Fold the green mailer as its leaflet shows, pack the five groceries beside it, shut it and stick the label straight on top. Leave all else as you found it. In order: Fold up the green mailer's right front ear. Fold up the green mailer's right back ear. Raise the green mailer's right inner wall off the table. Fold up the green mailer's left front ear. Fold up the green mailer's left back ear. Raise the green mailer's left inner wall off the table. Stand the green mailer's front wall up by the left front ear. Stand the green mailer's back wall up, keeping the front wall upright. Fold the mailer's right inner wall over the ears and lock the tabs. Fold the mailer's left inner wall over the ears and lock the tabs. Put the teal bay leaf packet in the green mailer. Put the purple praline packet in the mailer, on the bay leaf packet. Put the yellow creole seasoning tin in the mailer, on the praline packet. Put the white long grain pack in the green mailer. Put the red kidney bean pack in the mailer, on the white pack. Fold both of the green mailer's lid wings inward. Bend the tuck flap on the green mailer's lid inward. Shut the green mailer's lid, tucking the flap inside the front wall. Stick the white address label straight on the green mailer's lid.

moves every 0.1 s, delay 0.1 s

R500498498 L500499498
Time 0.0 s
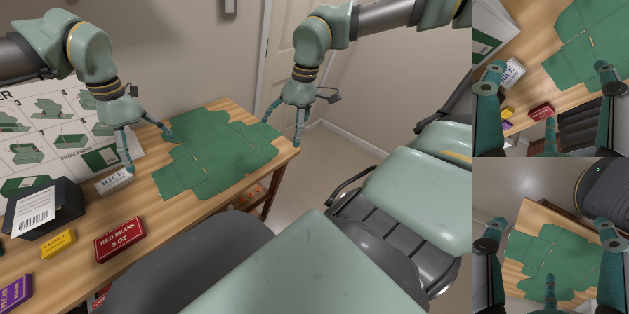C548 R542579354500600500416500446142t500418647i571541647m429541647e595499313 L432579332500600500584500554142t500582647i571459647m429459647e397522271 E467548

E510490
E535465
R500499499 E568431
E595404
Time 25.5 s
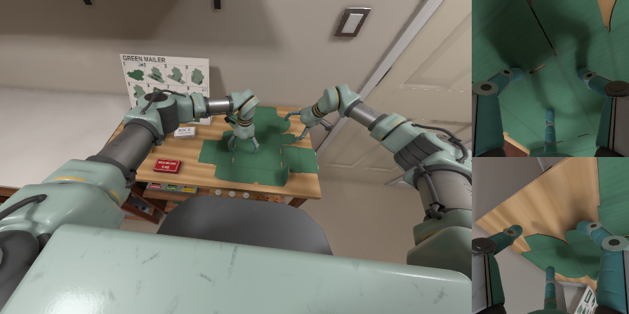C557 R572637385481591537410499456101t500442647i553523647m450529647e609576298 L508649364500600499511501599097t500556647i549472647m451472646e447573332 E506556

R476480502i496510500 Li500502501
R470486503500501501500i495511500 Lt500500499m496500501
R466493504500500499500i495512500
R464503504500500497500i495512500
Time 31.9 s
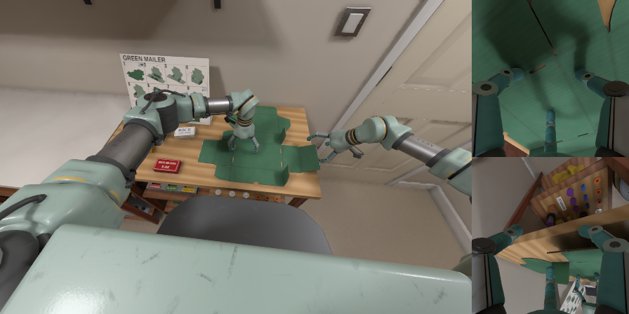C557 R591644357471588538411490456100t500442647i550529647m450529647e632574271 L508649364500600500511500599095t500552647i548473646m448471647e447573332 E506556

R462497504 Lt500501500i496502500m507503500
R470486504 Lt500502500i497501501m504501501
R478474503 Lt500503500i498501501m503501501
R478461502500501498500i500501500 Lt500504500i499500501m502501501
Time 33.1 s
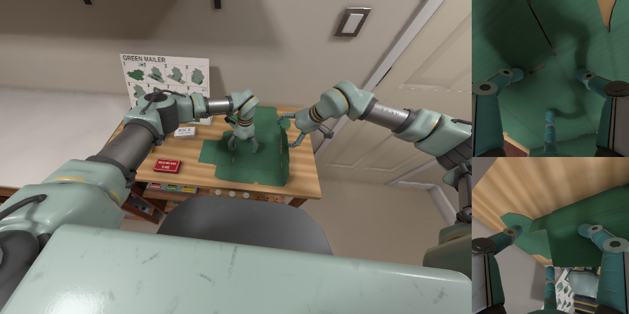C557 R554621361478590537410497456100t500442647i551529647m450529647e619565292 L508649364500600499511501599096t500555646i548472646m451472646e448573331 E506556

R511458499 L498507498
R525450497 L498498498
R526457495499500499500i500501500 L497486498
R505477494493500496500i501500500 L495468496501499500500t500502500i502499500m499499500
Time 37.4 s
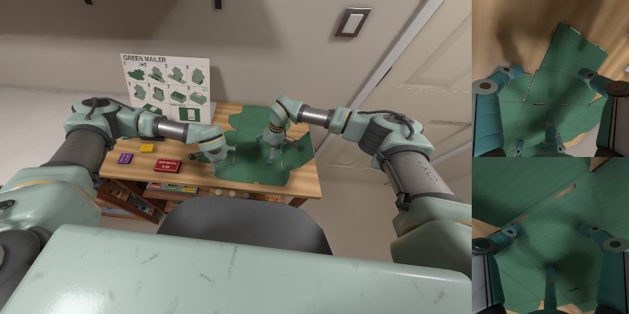C557 R537649356499600500408499460100t500442646i551529647m451529647e590573312 L480645345502594534426478563100t500558646i553476646m450471647e411573325 E506556

Rm494502500 L496485500498499480500i498494500
L499483500498499483500
L501483500499500486500i497493500
L506481499499500489500i497492500
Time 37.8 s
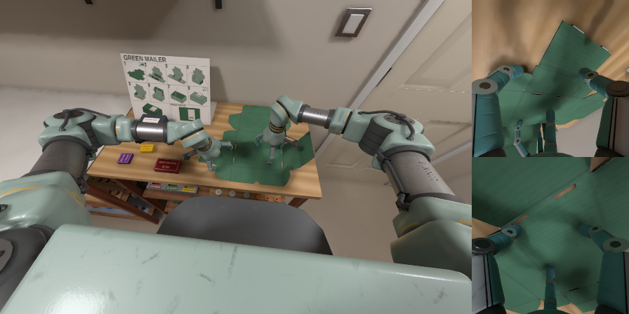C557 R538649356499600500408499460100t500442646i551529647m451528647e591573312 L479640345522592532423496563100t500558646i553476646m450471647e398575317 E506556

L511479499499500491500e493495497
Rm493503500 L517478498499499494500i496491501e504493505
L523481497i496490501e512494511
L529485497500499499500i496490501e523497516
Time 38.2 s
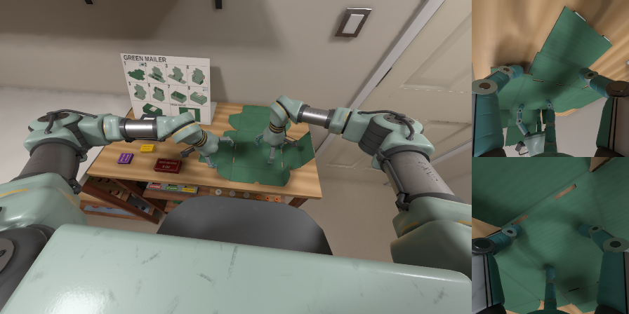C557 R538649356499600500408499460100t500442646i551529647m451528646e590573312 L482634345531590531423505563100t500558646i552475646m450471647e395574316 E506556

Rm493504501 L532492497501499501500i496489500e530498519
Ri497504501 L535502497501499503500i497488500
L535512497502499505500
L535518497502499508500i503495501
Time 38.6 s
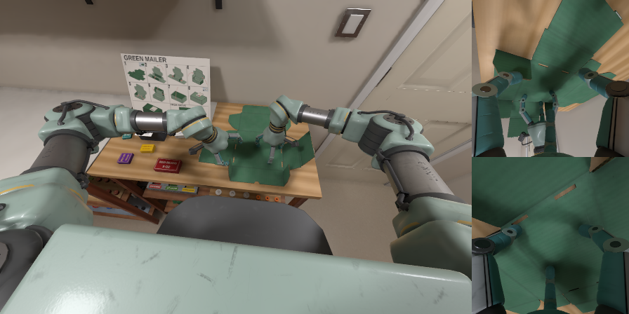C557 R538649356499600500408499460100t500442647i550529647m450528647e590573312 L492629344531590530423505563099t500558646i544465646m450471647e404572322 E506556

Ri497503501m493504500 L535519496502500511500i504500501
Rm492503500 L533521496502500513500i503501500
L528524496502500514500i503503500e558496516
L520525497502500512500i502503500e549492512
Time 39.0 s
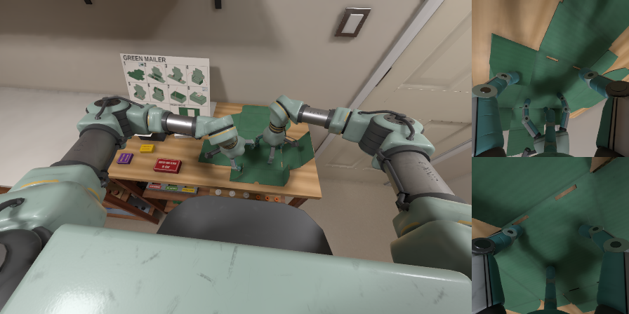C557 R537649356499600500408499460100t500443646i550530646m450529647e590573312 L503636343520593532423495563101t500558646i548463647m450471647e422574329 E506556

L512519499502500510500i503504500e538484510
Ri497502501 L505492500i501503500e521471509
Rt500498501m492503500 L499465504i502503500
L493451516501500501500i502503500
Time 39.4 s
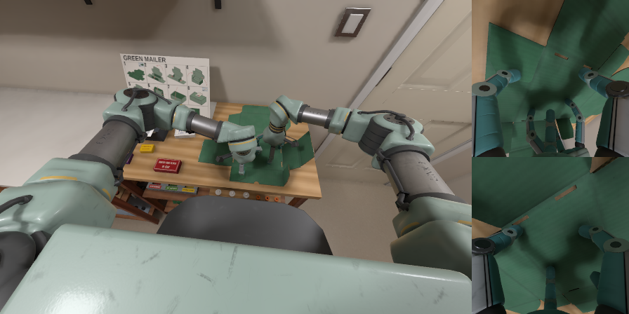C557 R537649356499600500408499460100t500442646i550530646m450529647e590573312 L508642342508594533424484563101t500558646i550468646m450471647e436568333 E506556

L485452529501500502500
Rt500498500m492503500 L478469544500500503500i500501500
L474484554500499503500i499500500
Ri497501502 L472495560500500503500
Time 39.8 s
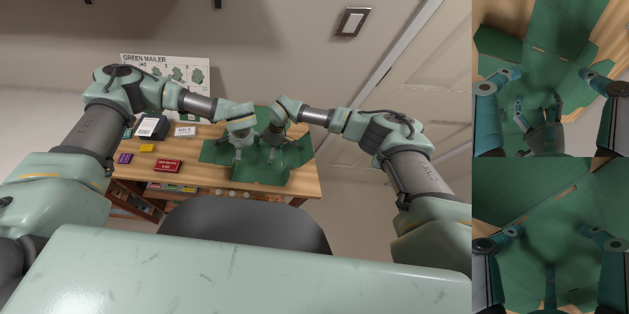C557 R537648356499600501408500460100t500442647i550530646m450529647e590573312 L504626351506594534425482563101t500558646i551471646m450471647e432556334 E506556

L471499561501500503500
L470499562501500503500
L470500561501500504500
Ri497501501 L471501561501500504500
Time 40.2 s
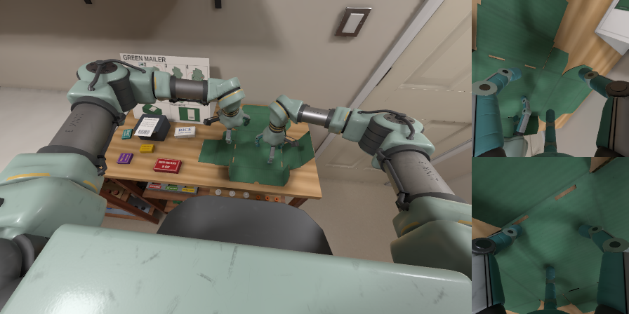C557 R537648356499600500408499460101t500442647i550529647m449529647e590573312 L494625372502594534425479563100t500558646i551471646m450471647e427554333 E506556

L472505558501500504500
L479522544
L487538527
L494536512
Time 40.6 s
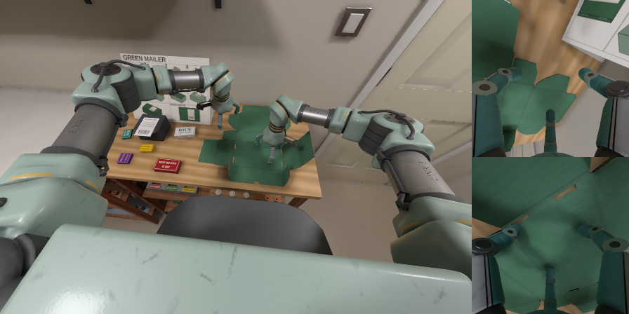C557 R537648356499600500408499460101t500442647i550529647m449529647e590573312 L484627392498594534426475563100t500558646i551471646m450471647e429556333 E506556

hold
L500505501
Rt500498499m493502499
hold
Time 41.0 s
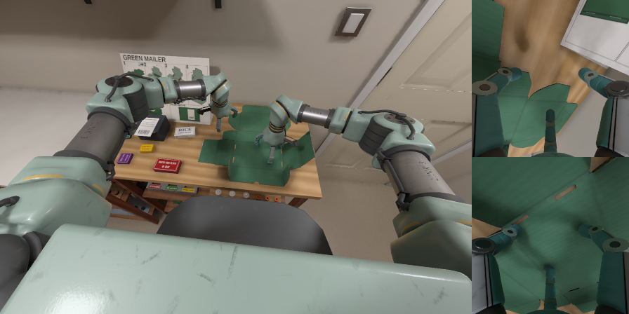C557 R537648356499600500408499460101t500442647i550529647m449529647e590573312 L483636395498594535426475563100t500558646i551471646m450471647e431563332 E506556

hold
hold
L500512500
Ri498501501m494503501 L500522500
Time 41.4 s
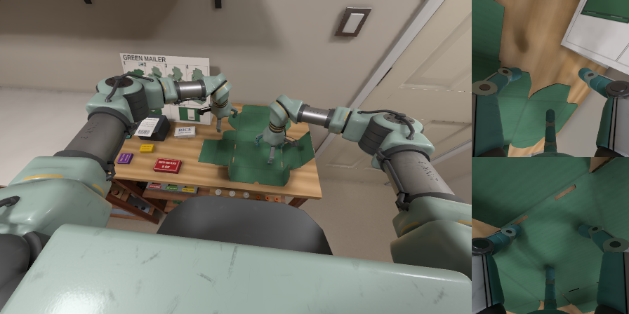C557 R537649356499600499408499460101t500441646i550529647m449529646e590573312 L483637395498594535426475563100t500558646i551471646m450471647e431563332 E506556

Rt500499501 L500525500
Rt500500501 L501517500
L507509499
L512504498
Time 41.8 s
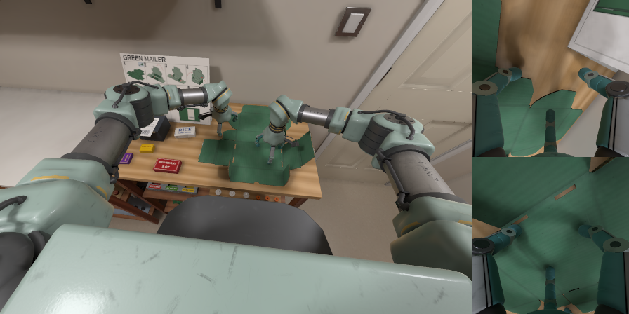C557 R537648356499600500408499460101t500441646i550529646m449529646e590573312 L483644395497594535426475563100t500558646i551471646m450471647e433568332 E506556

L511501499500500498500
Rm494502500 L505499499499500496500
L500496500499500490500
Rm495502500 L497492500498500484500
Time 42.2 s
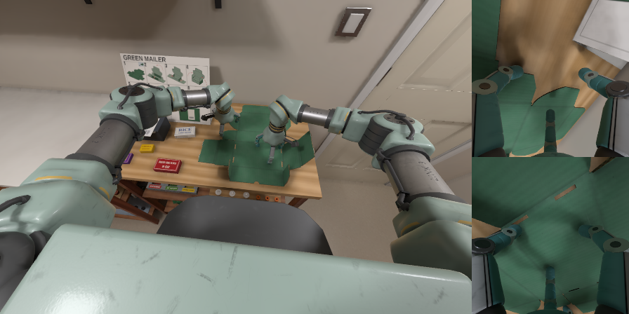C557 R537648356499600500408499460101t500441647i550529646m449529646e590573312 L486644395499594535426476563100t500558646i552475646m450471647e434568332 E506556

L496488500498500481500i498495500e469505493
Rt500501500m495502501 L497485500498499480500e469503492
L499484500498499483500i497494501e476503493
Ri497502501 L502484500499499487500
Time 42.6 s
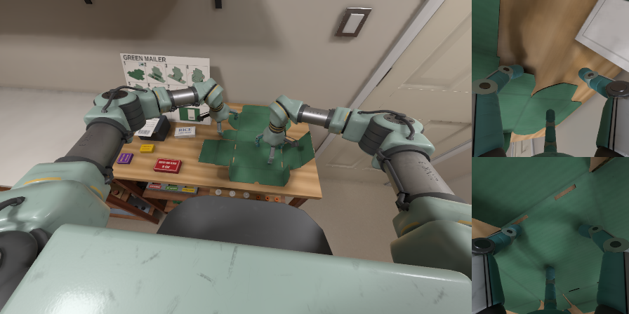C557 R538649356499600500408499460101t500441647i551529646m449529646e590573312 L485641395517593532423492563100t500558646i553476646m450471647e424570330 E506556

L506482499499500489500i496493501
L511479498499500491500i496492500
L518479498
L523481498i495491500
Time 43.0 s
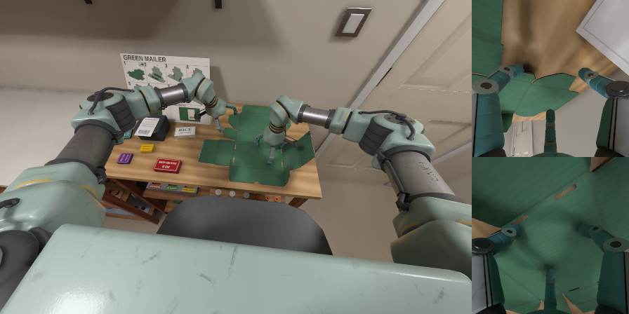C557 R538649356499600500408499460101t500441647i551529646m450529647e590573312 L486635395530590531423504564100t500558646i553476647m450471647e419570328 E506556

L529486497i495490500
Rt500502500 L532493496500499501500i495490500
L534503496501499503500i497491500
L534512497501499505500i500494500
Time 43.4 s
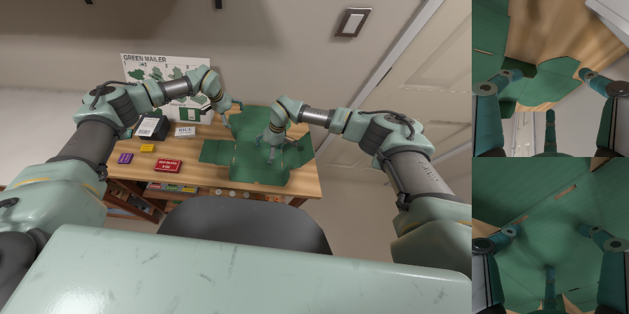C557 R538649356499600500408499460101t500441646i550529646m449529647e590573312 L494629394532590530423506564099t500558646i546469646m450471647e423567331 E506556

L534518497502499508500i504499501
Rm495502500 L535521497502499511500i505501501
L532521496503500514500i504501500
Rt500501501 L527524496502500514500i503502500
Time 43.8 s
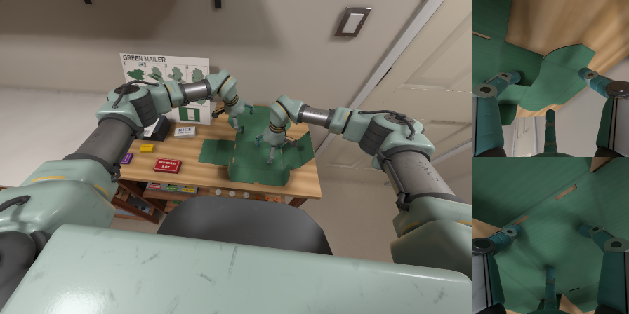C557 R537649356499600500408499460101t500442646i551530646m450530647e590573312 L506634393524592531423499563101t500558646i547465647m450471647e436568332 E506556

Rm495501500 L519525497502500513500i501500500
Ri497500502 L511520498501500510500i501501500
L505493500501500506500i501501500
L499466499i502502500
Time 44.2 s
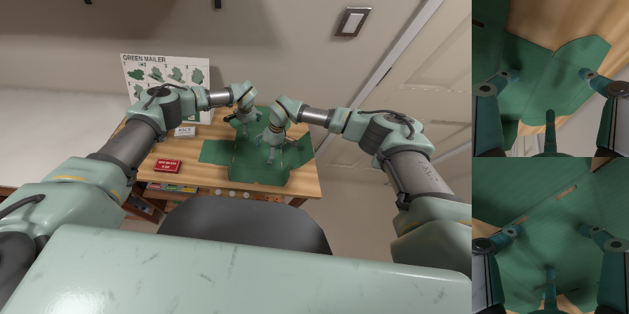C557 R537649356499600500408499460101t500442647i550530646m449530646e590573312 L513642392510594533424486563101t500558646i549467646m450471647e452569332 E506556

L486451496503499501500i502502500
L471452489504499501500i501502500
Rt500501500 L454469483505499502500i500502500
Rm495500501 L444484479506500502500
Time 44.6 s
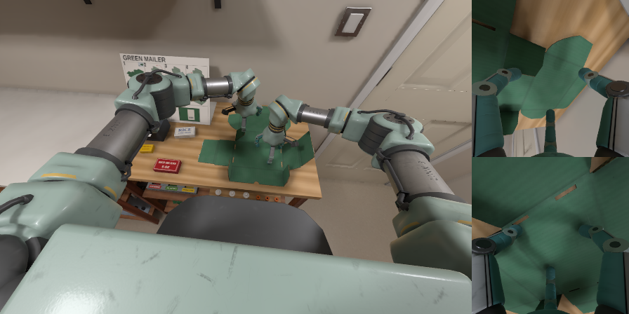C557 R537649356499600500408499460101t500442647i550530647m449530646e589573312 L510629390507593536424482562101t500558646i551470647m450471647e446560334 E506556

L439495477506500503500
Ri497500501m496500501 L438499476506500503500
L439500476507500503500e440493484
R501513497 L438500476507499503500e442492481
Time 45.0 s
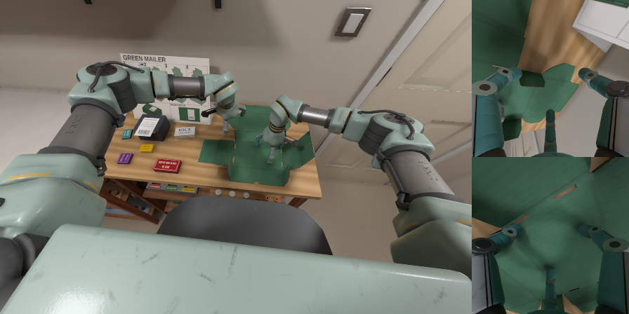C557 R537648356499600500408499460101t500442647i550529647m449529647e590573312 L490625383504590543425474561100t500558646i551471647m450471647e424555332 E506556

L439500476507499503500
Ri496500501 L441504477506499503500
Rm496500500 L452517482505500502500
L465531487
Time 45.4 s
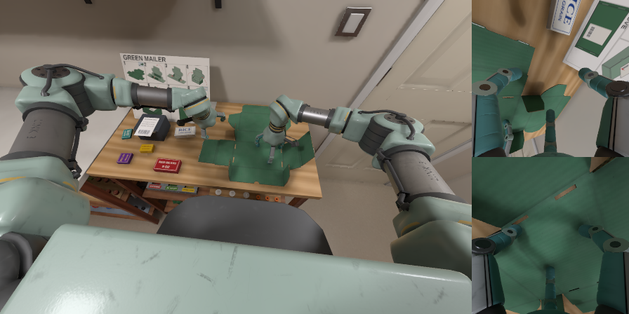C557 R537648356499600500408499460101t500442647i550529647m449529647e590573312 L468625375501586551425467557100t500558646i551471647m450471647e404553324 E506556

Rt500502500 L481529492501500501500
hold
hold
hold
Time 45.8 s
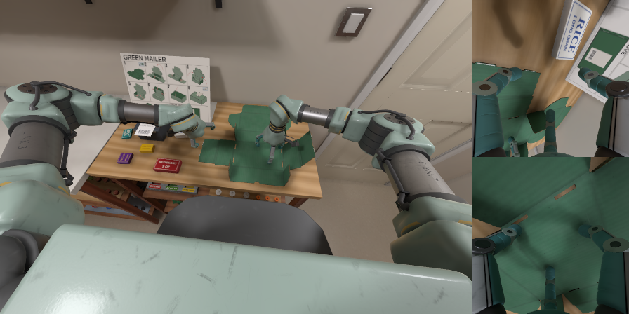C557 R538648356499600500408499460101t500441647i550529647m449529646e590573312 L459633371500585553426464556100t500558646i551471647m450471647e397559320 E506556

L501500500
hold
L501506500
Rt500503500m497501501 L501517500
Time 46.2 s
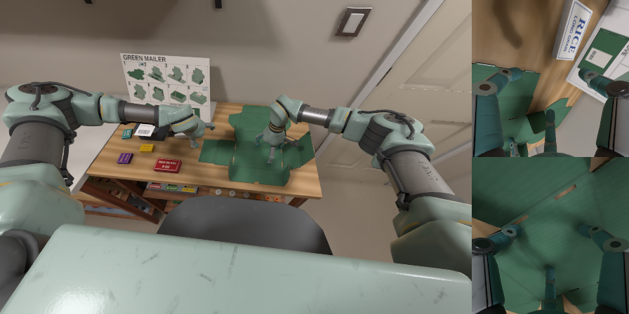C557 R537648356499600500408499460101t500441647i550529646m449529646e590573312 L458634371500585553426464556100t500558646i551471647m450471647e396559320 E506556

L501524500e505515501
L501522500e505513501
L505514499e507508503
L510507498e510505505
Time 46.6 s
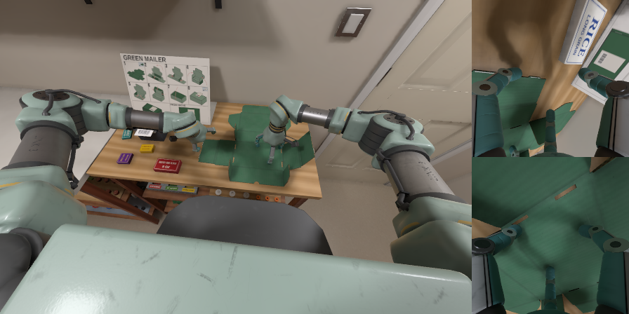C557 R537649356499600500408499460101t500442646i550529646m449529646e590573312 L459641371499585553426464556100t500558646i551471647m450471647e398563320 E506556

L513502498500500499500
L509499499500501497500i500498500
L503496500500501493500
L498493500499503487500i499495500
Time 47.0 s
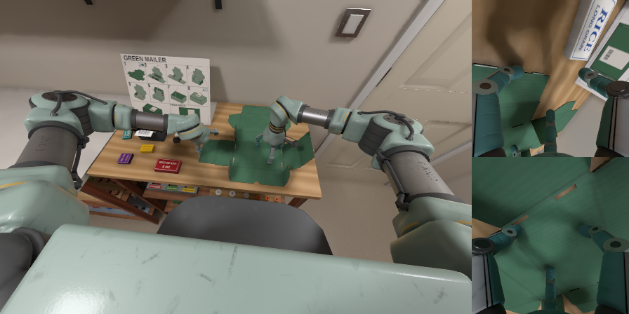C557 R537649356499600500408499460101t500442646i550529646m449529646e590573312 L462642371501585553425465557100t500558646i552476646m450471647e400565321 E506556

Rm497500501 L497488500498503483500
L497484500498504480500i498494500
L499483500498504482500
Ri496500501 L501483500499503485500i498493501
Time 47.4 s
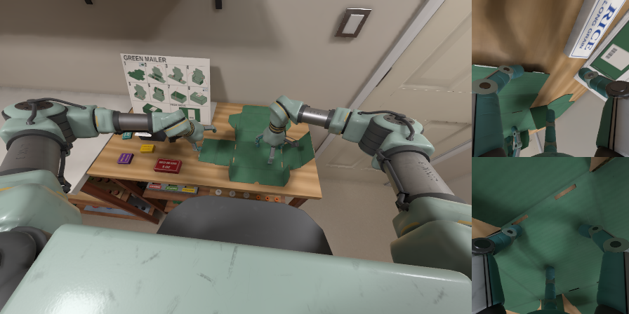C557 R538649356499600500408499460100t500442646i551529646m450529647e591573312 L461639371519584551423481561100t500558646i553476646m450471647e391566315 E506556

Rm497501501 L506481499499502488500
L511479498499501490500i497492501e494493496
L517477498499501492500i495489500
L524478497i494487500
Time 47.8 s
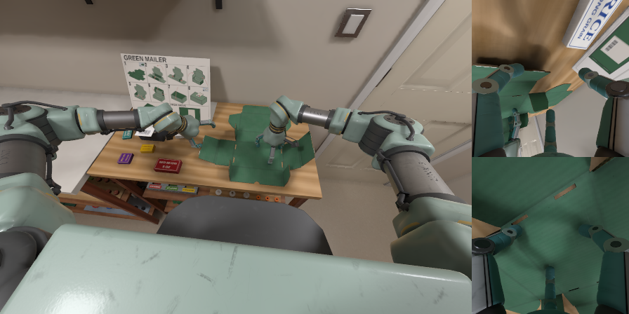C557 R538649356499600500408499460100t500442646i551529646m450529647e591573312 L462632371532581549423492563100t500558646i554477647m450471647e385564310 E506556

L527481497i494487500
Ri495501502 L526487498i494486500
Rm497502501 L511495500
L484505503i500489500
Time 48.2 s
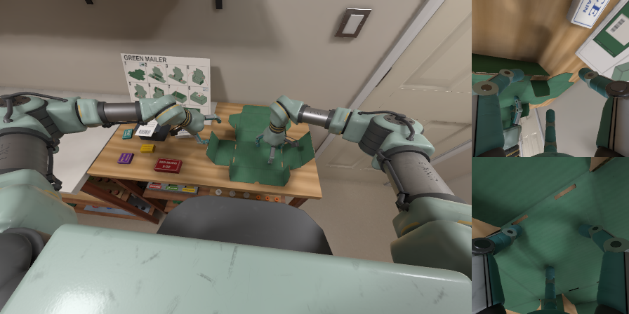C557 R538649356499600500408499460100t500442646i551529646m450529647e591573312 L469625370534581548423495564098t500558646i546470646m450471647e387561313 E506556

L467514504500499499500i502492500
Rt500501501i495500501 L466523503500500498500i504496500e481508481
L474527502500500497500i504501500e488511486
L479529502500500497500i503507500e492512489
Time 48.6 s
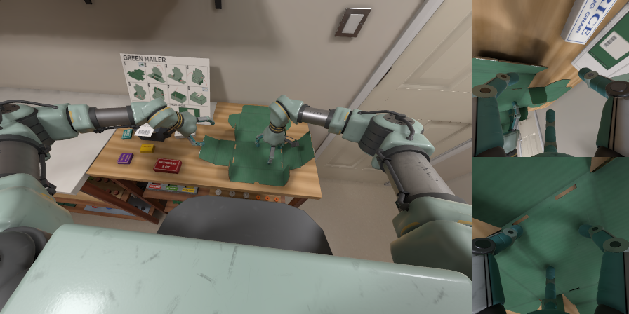C557 R538649356499600500408499460100t500443647i551529647m450529647e590573312 L460631371536580548423496564102t500558646i547462647m450471647e383563308 E506556

Rt500501500 L484526503500500498500i502508500
L492523501
L500517500
Rm497501500 L506509499
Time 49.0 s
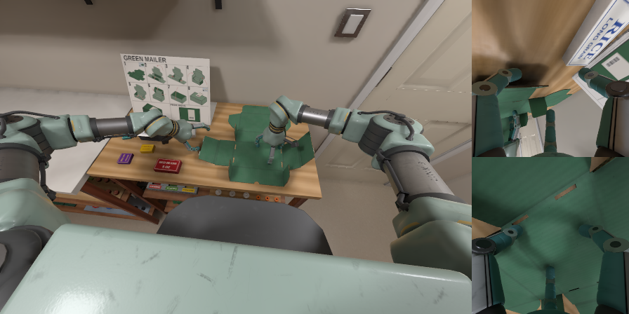C557 R538649356499600500408499460100t500443647i551529647m450529647e590573312 L455640372538579548423498564100t500558646i550470647m450471647e380567305 E506556

Rt500501500 L516503498500500499500i500501500
Rt500500501 L527500497500501497500
Rt500500501 L536500496
Rt500500501 L539498496500500498500e519508516
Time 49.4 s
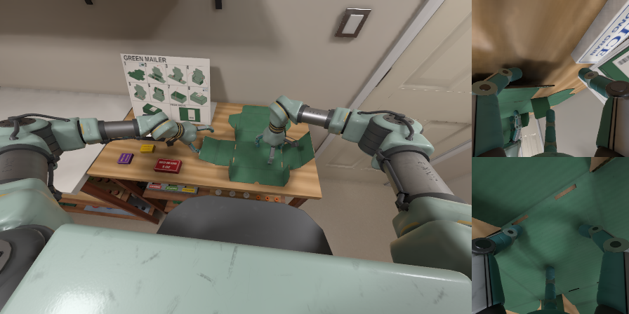C557 R538649356499600500408499460100t500443647i551529646m450529646e590573312 L461642371540579548423500564100t500558646i550471647m450471647e383570306 E506556

Rt500500499 L535491496500500499500
Rt500500499i494501501 L525480497
L521467498i500499500
L524458498500499503500e513479516
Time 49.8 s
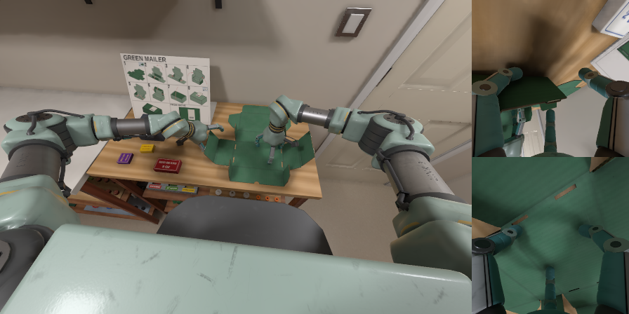C557 R537649356499600500408499460100t500443646i551529646m449529646e590573312 L472638370541578547424501565100t500558646i550472647m450471647e388571311 E506556

Rt500499500 L532456496500499505500e524474524
L542459495500499506500e533474529
Rm498502501 L548468494501499506500i498498500e543479531
Rt500500501i494501502 L553477494501498505500e551485531
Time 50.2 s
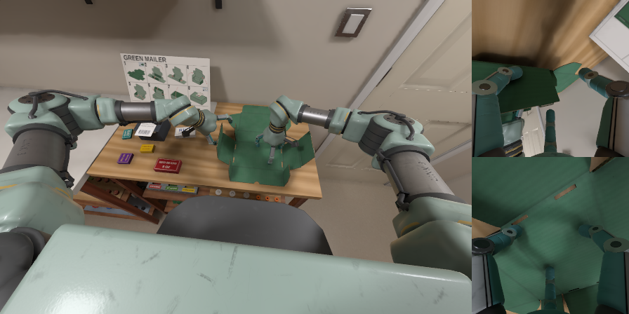C557 R538649356499600500408499460100t500442646i550529646m449529646e590573312 L483623368536580548423496564100t500558646i552473646m450471647e395563318 E506556

L549486495501498505500i498497500e550489527
L538493496500499504500i498497500e542492520
Rm498502501 L519485498500499503500i498497500
Rt500499500 L498467500
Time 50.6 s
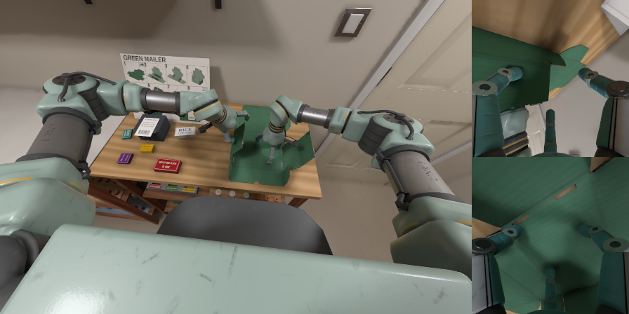C557 R537649356499600500408499460100t500443647i550529647m450529646e590573312 L498618367531582549423491563100t500558646i550471646m450471647e410558327 E506556

Rt500498500 L481452502
L470452503
L473467496497497501500i500499501
L486488482491493502500i501501500e495482497
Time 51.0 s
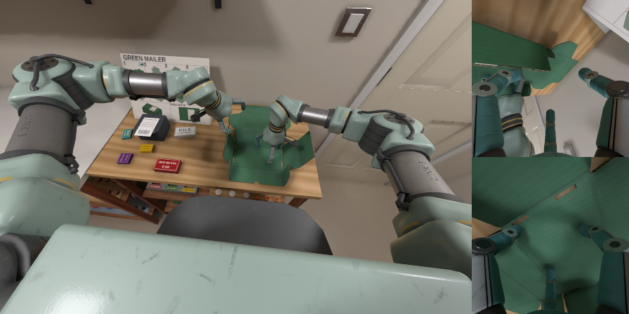C557 R537648356499600500408499460100t500443647i550529647m449529647e590573312 L492604367530582550422491562100t500558646i549469646m450471647e407549326 E506556

Rt500498500 L499503469486488504500
Ri494501501 L505510463484486504500i501502500
L506512461483485505500
L505512461483485505500
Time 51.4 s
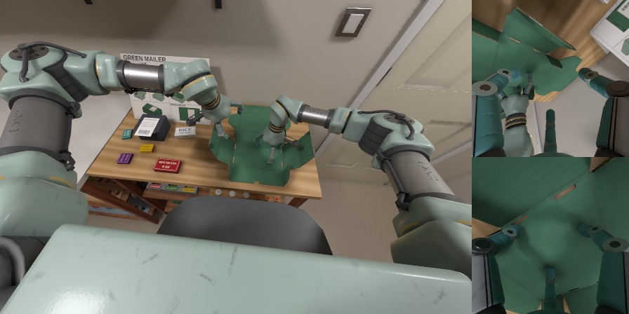C557 R537649356499600500408499460100t500442647i550529647m449529647e590573312 L490604357520590540414497552100t500558646i550471647m450471647e408544326 E506556

L505512461483485505500
L505512461483485505500
L505512462483486505500
Rm499502501 L505513463483486505500
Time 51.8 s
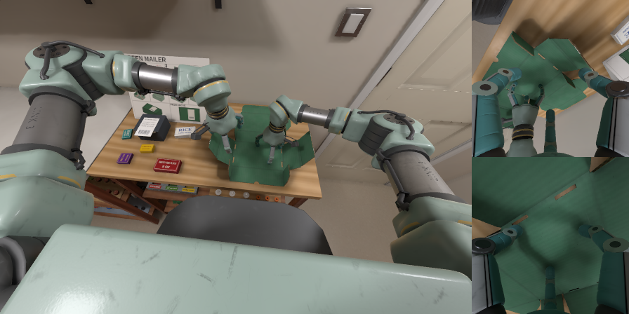C557 R537649356499600500408499460100t500442647i550529647m449529647e590573312 L491609342509597523406500535100t500558646i551471647m450471647e415545329 E506556

Rt500497500 L504516465484486504500
L504520469484486504500
L503530475487489503500
L502544482
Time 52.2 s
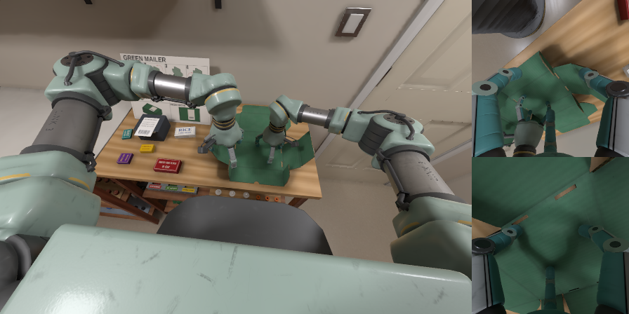C557 R537649356499600500408499460101t500442647i550529647m449529647e590573312 L492615330501600505402500519100t500558646i551471647m450471647e421550331 E506556

Ri494501501 L501557488497497501500
Rt500498500 L500563494e505539497
L500552498500500500500e504532496
L500531500
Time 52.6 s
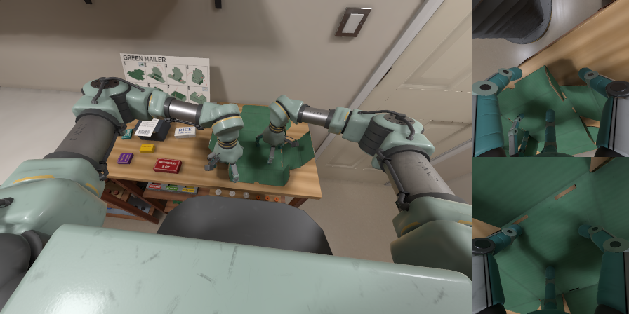C557 R537648356499600500408499460101t500442647i550529646m449529647e590573312 L493635326500600500401500514100t500558646i551471647m450471647e424563331 E506556

Rm499502500
hold
hold
Rt500499500
